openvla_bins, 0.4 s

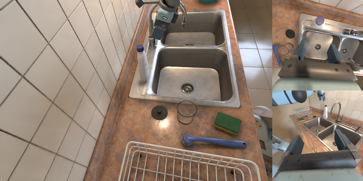R 730 -658 818, -75 63 -21, -65 -64 41, 94. L 89 -246 642, -22 51 83, 20 -82 54, 65. Camera 1614, -16 -57 -80

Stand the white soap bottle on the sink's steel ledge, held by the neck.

128 128 128 128 128 128 255 130 127 126 128 128 128 177
